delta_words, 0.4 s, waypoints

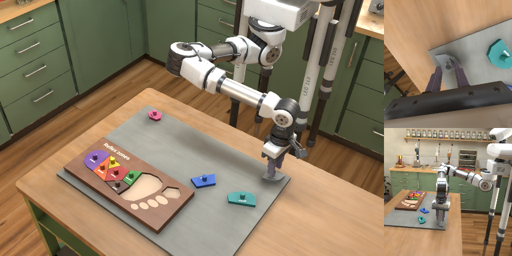R 268 939 852, 0 100 -1, -69 -1 -72, 30. Base. Camera 1000, 1 67 74, 100 -1 0

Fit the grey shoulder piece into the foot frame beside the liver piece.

R left 1 down 22 B501500500
